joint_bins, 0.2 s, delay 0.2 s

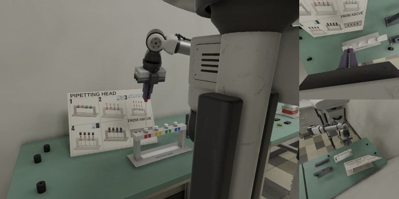R joints 77 104 -61 131 101 -94 -114, 621 -52 288, 34 -5 -94, -13 -99 0, 6. Torso joints 643. Base. Camera 11 322 449, 82 -52 -24, -54 -84 1

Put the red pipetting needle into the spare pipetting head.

128 127 126 130 126 129 129 0 128 128 128 128
